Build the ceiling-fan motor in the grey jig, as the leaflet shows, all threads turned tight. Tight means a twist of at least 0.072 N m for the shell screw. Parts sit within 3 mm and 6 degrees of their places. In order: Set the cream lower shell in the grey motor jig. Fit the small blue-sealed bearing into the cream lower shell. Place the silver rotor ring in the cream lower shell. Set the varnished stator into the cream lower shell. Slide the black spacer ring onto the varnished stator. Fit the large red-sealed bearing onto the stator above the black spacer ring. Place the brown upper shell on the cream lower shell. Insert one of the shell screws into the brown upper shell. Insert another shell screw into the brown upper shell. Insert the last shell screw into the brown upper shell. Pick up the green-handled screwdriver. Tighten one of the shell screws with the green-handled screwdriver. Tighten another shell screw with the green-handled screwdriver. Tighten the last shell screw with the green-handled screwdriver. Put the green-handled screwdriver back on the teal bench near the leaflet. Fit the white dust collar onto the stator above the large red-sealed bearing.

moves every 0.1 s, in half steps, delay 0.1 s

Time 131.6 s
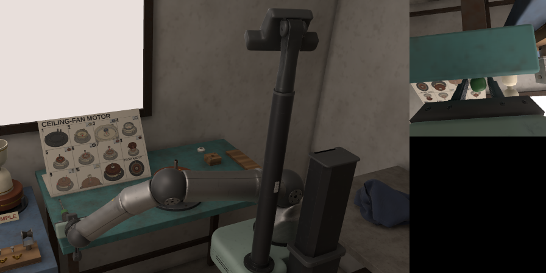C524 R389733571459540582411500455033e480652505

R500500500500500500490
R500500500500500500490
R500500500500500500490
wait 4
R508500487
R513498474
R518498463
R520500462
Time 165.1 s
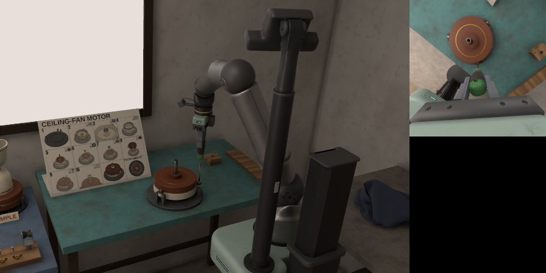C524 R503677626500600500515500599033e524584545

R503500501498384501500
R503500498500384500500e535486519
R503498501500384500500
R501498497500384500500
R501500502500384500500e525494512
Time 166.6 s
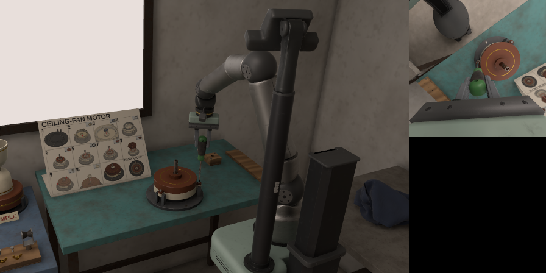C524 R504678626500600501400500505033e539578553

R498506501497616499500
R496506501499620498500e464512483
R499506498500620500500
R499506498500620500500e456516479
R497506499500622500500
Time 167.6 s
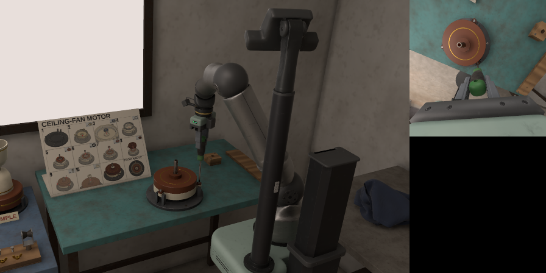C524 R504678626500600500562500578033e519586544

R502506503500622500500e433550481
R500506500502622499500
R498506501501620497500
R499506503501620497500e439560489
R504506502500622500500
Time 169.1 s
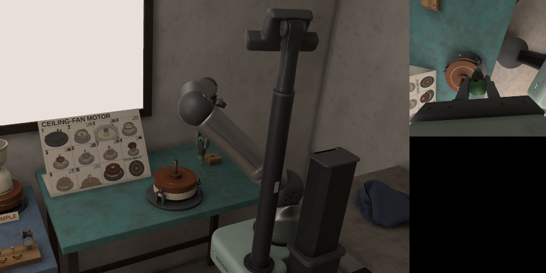C524 R505678627499600499572501431033e495606538

R500508500500530500500
R498508501499524498500
R498508501
hold
hold
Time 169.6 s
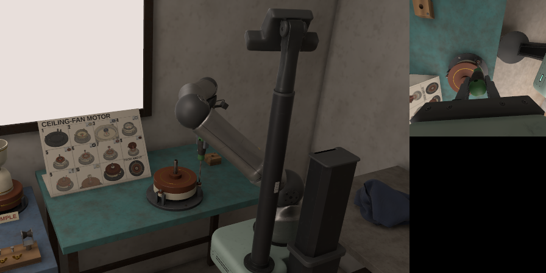C524 R505678627499600499561500421033e493609539

R500508500500514500500
R500508500500526500500
R500508500500522500500
hold
hold
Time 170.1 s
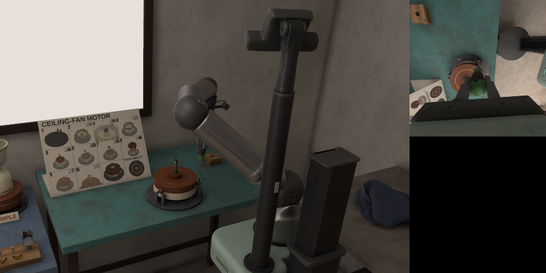C524 R505678627499600499553500415033e492610539

R498504497502496499500
R498500497502488499500
R500498500500486500500
R501494502498490501500
R500490500500494500500
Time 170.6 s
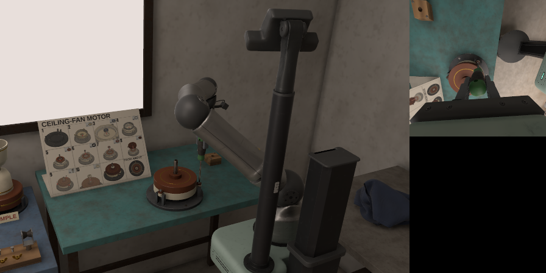C524 R505678627499600499559500419033e493609538

R499490498
hold
R500498500
R500498500
hold
R500496500e497504502
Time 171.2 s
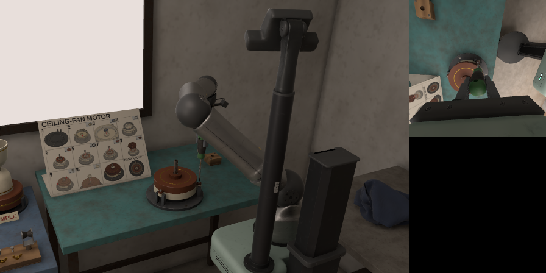C524 R504676627499600499561500421033e494608538

R498480501500498500500e502498499
R497462502500490500500e512486499
R492458506501460502500e524472503
R482466513501428502500e533462509
R472480519500408500500e536460517
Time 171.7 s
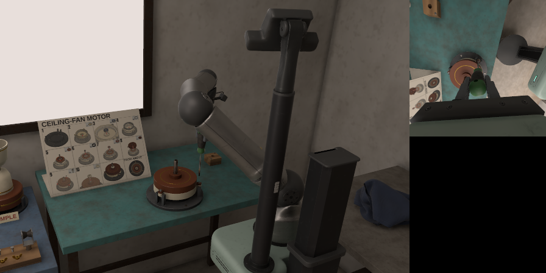C524 R504670627499600499571500430033e496605538

R468494520500400500500e536464521
R469500519501396502500e535468522
R469498519501396502500e533472523
R469498519501396502500e532474524
R471498518501396502500e528480527
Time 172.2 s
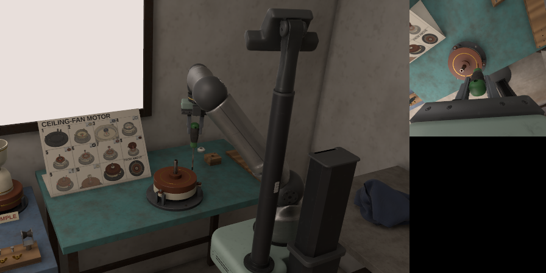C524 R495667633499600499599501516033e506596544

R471498518501396502500e524484527
R469498514503396501500e522486528
R469498514503396501500e519490528
R471498518501396502500e514494531
R469500522500396500500e511498534
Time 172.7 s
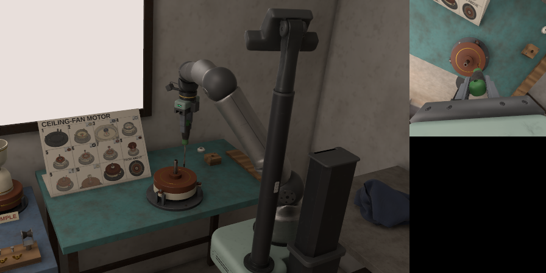C524 R487667637499600500540501592033e512592552

R470500521501396502500e510500532
R471498518501396502500
R471498515503396501500
R470498516503396501500
R468498520500396500500e499510530
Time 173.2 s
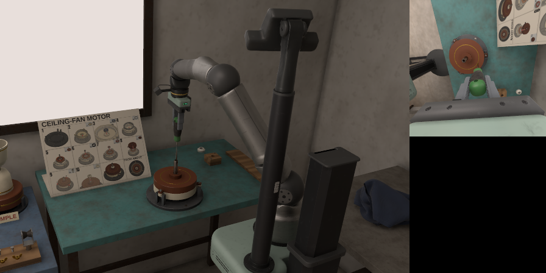C524 R479667642499600500445500584033e515592561

R468498520500396500500e494514531
R468504517500398500500e499512530
R477514513501414502500e498512526
R484528511501434502500
R487534506500460500500
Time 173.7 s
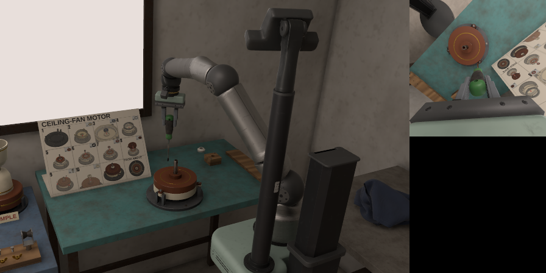C524 R471668647500600500400500505033e515595569

R495532503
R498520501500498500500
hold
R500500500
hold
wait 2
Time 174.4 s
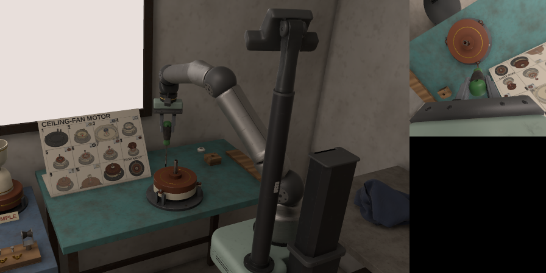C524 R469674648500600500401500488033e514597572

hold
R500506500
R498512497502498499500
R498510497
hold
R501504502
R501508502
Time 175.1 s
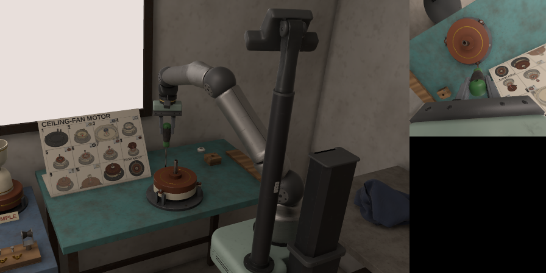C524 R469676648500600500401500487033e513597571

R500510500
R500510500500508500500
R499510498500550500500
R500510500498596501500e477512484
R496510498500616500500e470518482
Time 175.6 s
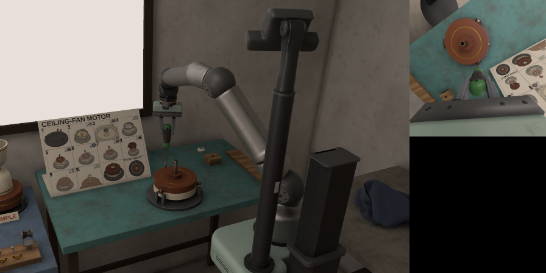C524 R469677648500600501400500503033e512597571

R496510498500618500500e469520483
R496510498500618500500e470520484
R498510501498620501500e471522486
R498510501498620501500e469524487
R497510499500620500500e469524487
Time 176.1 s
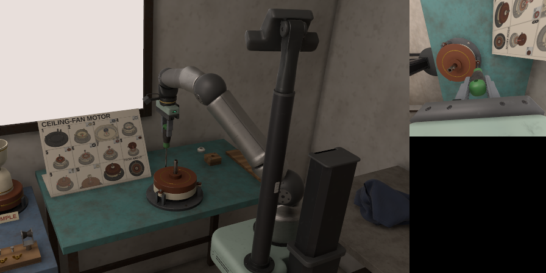C524 R469677648500600500457499590033e505602566

R494510502499620498500e469526487
R496510501500618500500e470528489
R497510502500618500500e472528488
R498510501500620500500e472528488
R498510501500620500500e473530489
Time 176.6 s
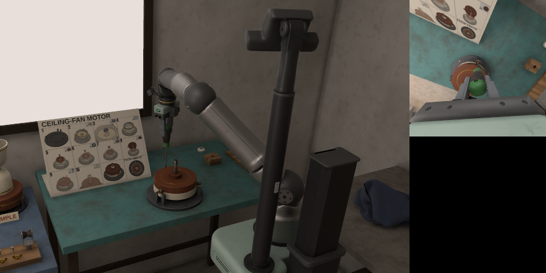C524 R468677648500600500563500578033e498608563

R499510503500620500500e475532488
R502510499501620502500e474530491
R499510503500618500500e476530490
R501508502500618500500e475532493
R501508502500620500500e478532493
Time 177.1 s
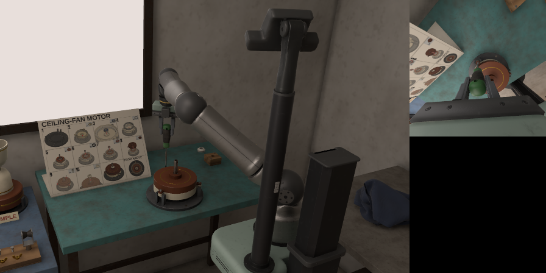C524 R469678649500600500597500477033e491616561

R503508501500620500500e482530491
R501508497502620499500e480530492
R501508497502620499500e482530491
R502508499500612500500e483530493
R502506499500570500500
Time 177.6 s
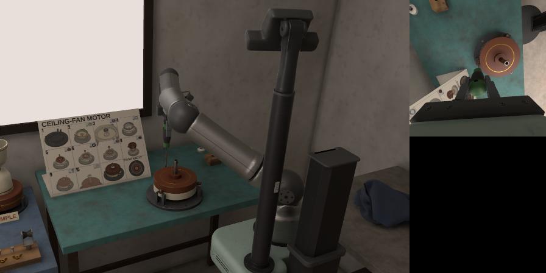C524 R469678649500600500522501402033e486623560

hold
hold
hold
R498498501499492498500
R498492501499478498500
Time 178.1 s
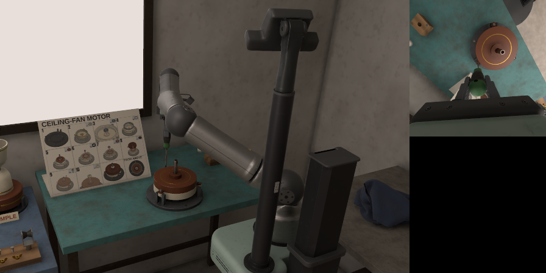C524 R469678648499600501491501400033e485625559

R500490500500442500500
R498494501500404500500e514476500
R498498501500386500500
R498500501500384500500e515476504
R500498500500386500500
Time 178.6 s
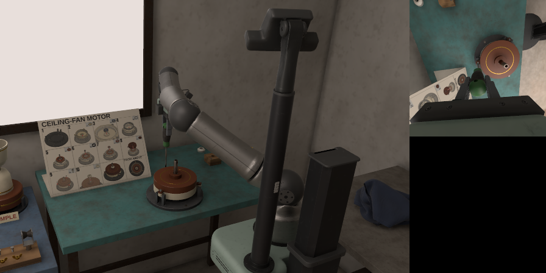C524 R469677649500600500553500415033e488620560

R498500501500384500500e518476505
R497500499500384500500
R499500498500384500500
R499498498500384500500e521474505
R500498500500384500500
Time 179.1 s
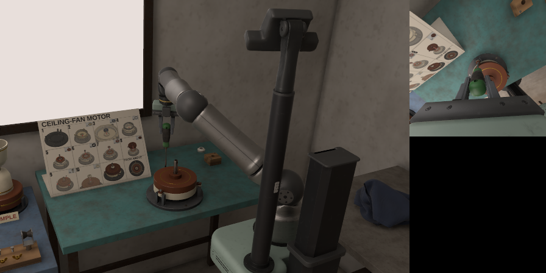C524 R468677649500600500600500509033e494613562

R497500495502384499500
R499500496502384499500e522476507
R502500499500384500500
R498500501499384498500e524480513
R502498499500384500500
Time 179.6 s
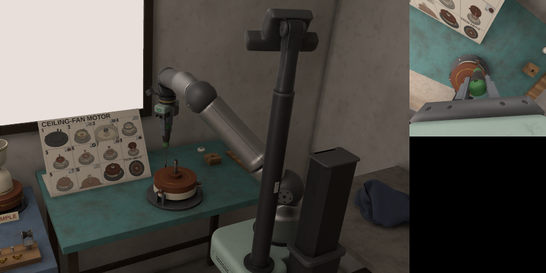C524 R468677648500600500537500593033e500606564

R501500497500384500500e524480510
R503498501500384500500
R502500499500384500500
R502498499500384500500e525482512
R503498501500384500500
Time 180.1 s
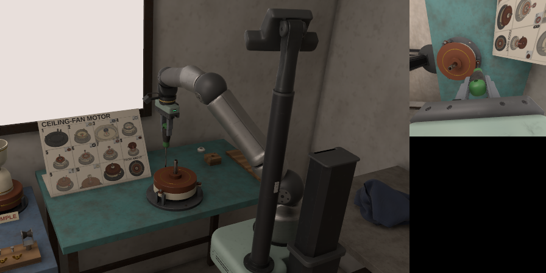C524 R469677648500600500433500575033e507600568

R500500500500384500500
R503500501500392500500e522488511
R502508499500432500500
R499516498500484500500
R502512499501546502500
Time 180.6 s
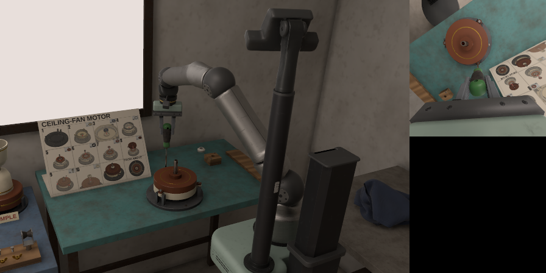C524 R469677648500600500401500489033e513597571

R500510500498596501500e476514487
R496508501497616499500e467522484
R494508499499620498500e469520483
R496508498500620500500e470520482
R497508499500620500500e470522484
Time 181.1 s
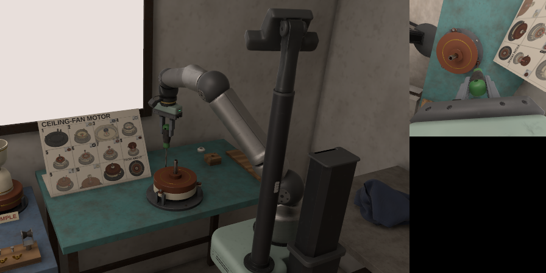C524 R469678648500600500423500563033e508600568

R496508498500620500500e470522484
R497508499500620500500e469524487
R498508501498620501500e470528489
R497508502498622501500e470530492
R497508499500620500500e470528489
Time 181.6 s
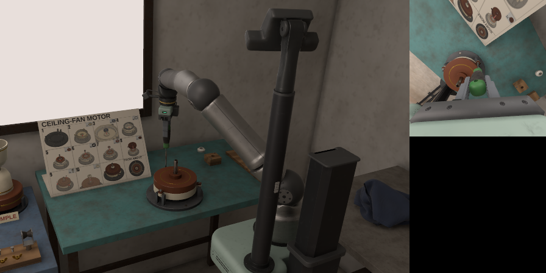C524 R469678648500600501523500597033e500606564

R498508501500620500500e472530491
R501508504498620501500e473532492
R501508504498620501500e474532494
R500508500500620500500e474530491
R499508498502620499500e476530490
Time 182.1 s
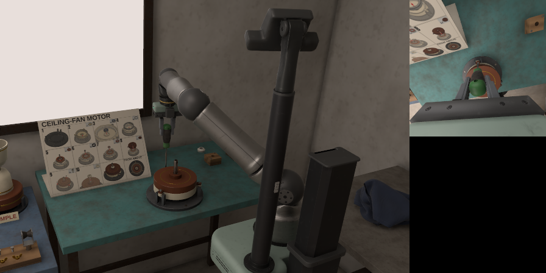C524 R469678649499600500598501521033e494613562

R500508500500620500500e477532492
R500508500500622500500e477532494
R500508500500622500500e478532493
R502506499500620500500e480532492
R502506499500620500500
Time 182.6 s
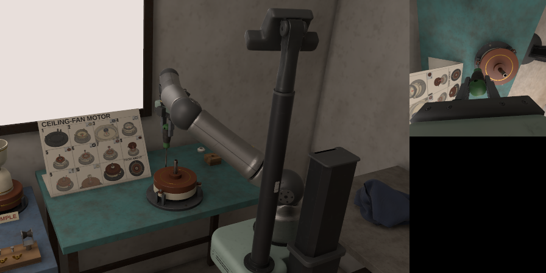C524 R469678649500600500561500421033e488620560

R501506497500612500500
R496506498501570497500e488522496
R498506501499526498500
R500506500500506500500
hold
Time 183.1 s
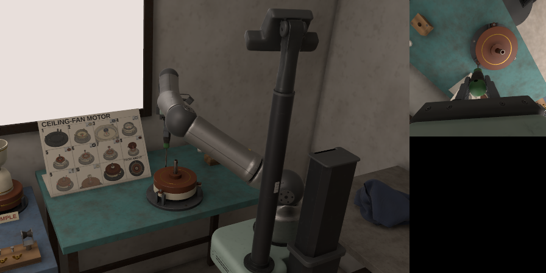C524 R469678649500600500491500400033e485625560

hold
R497498502499492498500
R500492500500478500500
R498490501500442500500e507486500
R497494499502404499500e509482503
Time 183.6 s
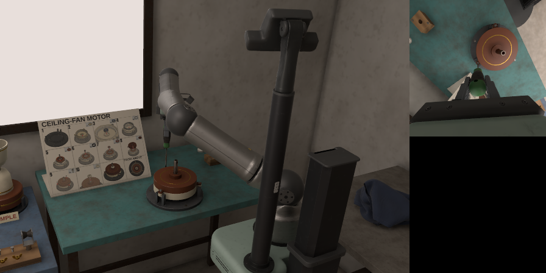C524 R469677649500600500498500400033e486624560

R498500504500388500500
R500498500500384500500e518472505
R498498501500384500500
R496500498500384500500e517474503
R497498499500384500500
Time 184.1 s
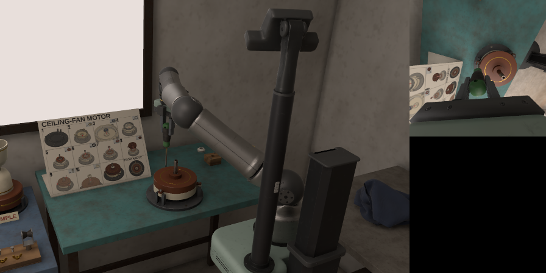C524 R469677649500600500584500446033e490618561

R500500500500382500500e521474505
R500500500500384500500
R499500498500384500500
R497498495502384499500e521476505
R499498496502384499500
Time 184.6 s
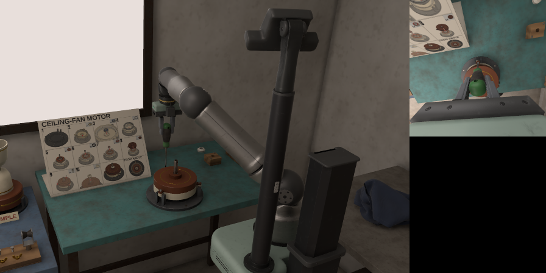C524 R468677649500600500586500551033e496610563

R501500497500384500500e523476508
R503498498500384500500
R502500499500384500500e525478512
R502500499500384500500
R501500502500384500500
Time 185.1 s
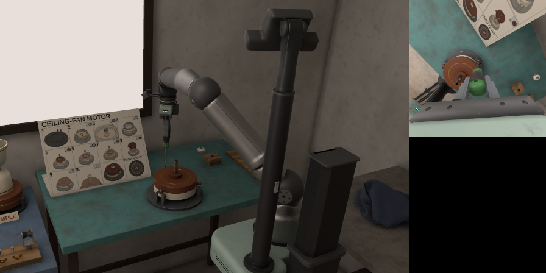C524 R468677648500600500493500600033e503604565

R502498499500384500500e524482513
R500498500500384500500
R501500497502384499500
R503500501500384500500e525486512
R502500499500390500500
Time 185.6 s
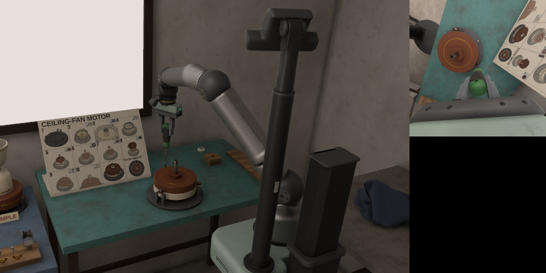C524 R469677648500600500408500539033e510599569

R501508502500432500500
R500514500500486500500
R497512499500546500500
R498508497500594500500e475514485
R500508500498616501500e469518480
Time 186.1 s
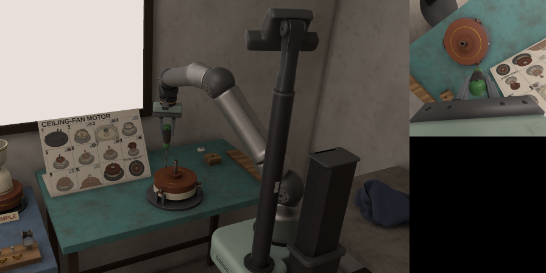C524 R469678648500600501400500503033e512598571

R496508498500620500500e469520483
R496508498500620500500e470520484
R496508498500620500500e470522484
R498508501498620501500e469524487
R497508502498622501500e468526488
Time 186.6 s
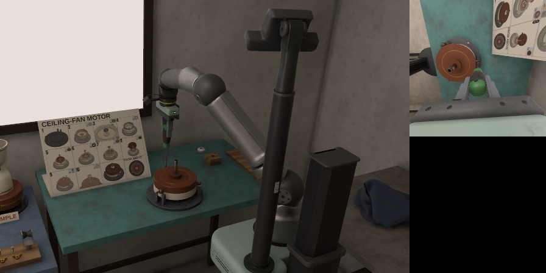C524 R469678648500600501457499590033e505602566

R496508501500622500500e469528487
R497508499500620500500e470528489
R499508503498620501500e472528491
R499508503498620501500e472530491
R498508501500620500500e473530489
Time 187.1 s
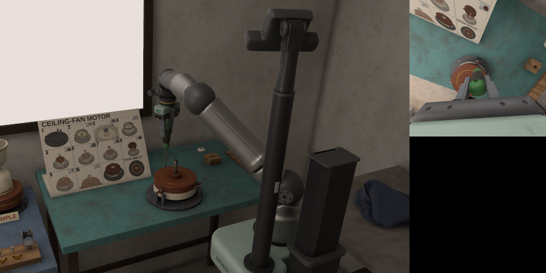C524 R469678648500600500563500578033e497609563

R497508499502620499500e473530489
R498508501500620500500e474532491
R498508501500622500500e475532493
R500508500500622500500e477532492
R502506499501620502500e477532492
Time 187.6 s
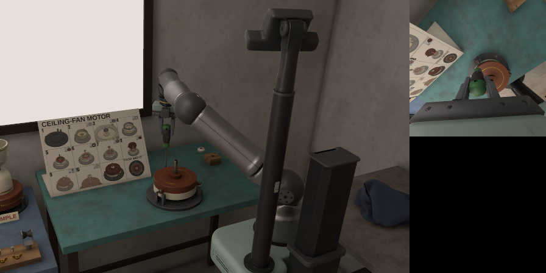C524 R469678649500600500597500477033e491616561

R503506498501620502500
R502506499500620500500
R501506497500620500500e479534498
R498506501499612498500
R496506498501570497500
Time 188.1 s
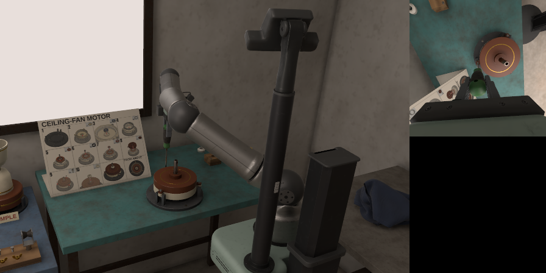C524 R470678649499600500522500402033e486623560

R500506500500526500500
hold
R500506500500502500500
hold
R499498498502494499500
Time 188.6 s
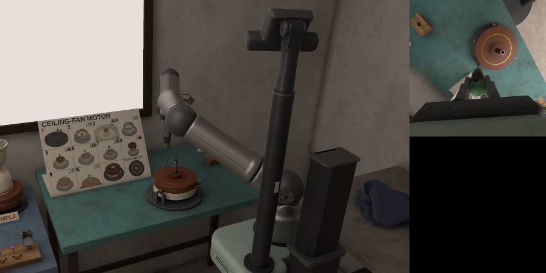C524 R469678649499600500491500400033e485625560

R501492502500478500500
R499490503500440500500e508488504
R499494503500404500500e509482503
R496498498502388499500
R496498498502386499500
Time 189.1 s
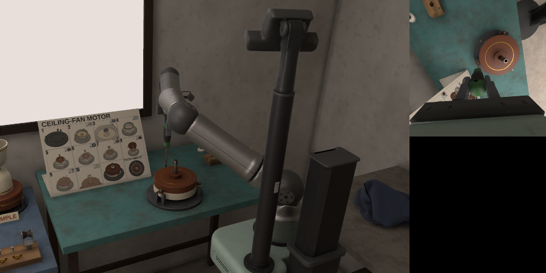C524 R469677649500600500534500406033e487623560

R498500501500384500500e517476507
R497500502499384498500
R496500501499384498500
R498498497500384500500e521472505
R499498498500384500500
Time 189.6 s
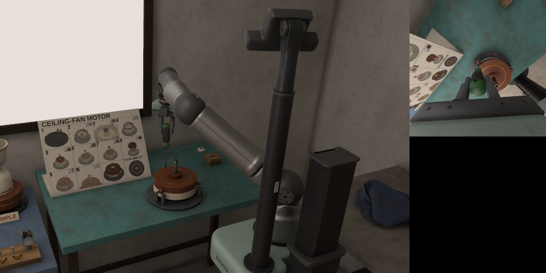C524 R468677649500600500599500487033e492615562

R499500498500384500500e521474505
R499500498500384500500
R501500497500384500500e523476508
R502498499500384500500
R501500497500384500500e524476510
